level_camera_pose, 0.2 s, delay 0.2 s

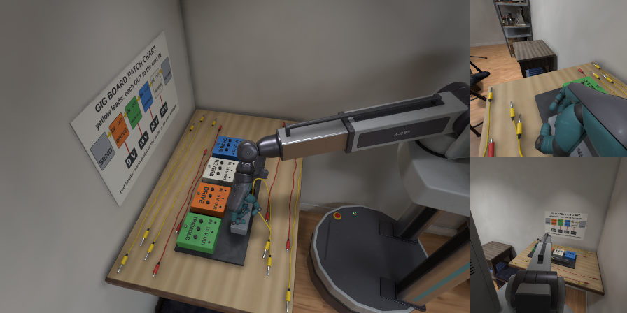R 38 789 464, 45 84 -30, -79 22 -57, 11, tips 17 26 104, 18 69 105, 6 36 87, -9 31 78, -18 33 69. Base. Camera 902, -1 72 69, 100 1 0
R509697366545584470421522443011t500500500i500500500m500500500r500500500l500500500 B500500500

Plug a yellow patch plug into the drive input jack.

R512699363541587474414528457011t500501501l500500502
